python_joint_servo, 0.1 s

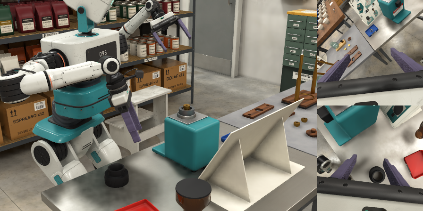R joints 98 64 -88 120 -91 79 27, 457 -228 165, 28 17 -94, 50 -87 -1, 84. L joints 106 132 -61 126 128 -82 130, 274 434 344, 72 -31 -62, -62 -67 -39, 128. Torso joints 268. Base. Camera 1128 -1237 729, -47 81 -36, 87 50 -1
right.servo_j([1.712, 1.110, -1.539, 2.090, -1.580, 1.374, 0.476])
right.gripper.move(0.084)
left.servo_j([1.857, 2.297, -1.058, 2.193, 2.225, -1.423, 2.275])
left.gripper.move(0.128)
torso.move(0.268)
base.move(0.000, 0.000, 0.000)

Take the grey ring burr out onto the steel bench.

right.servo_j([1.717, 1.059, -1.491, 2.110, -1.621, 1.295, 0.542])
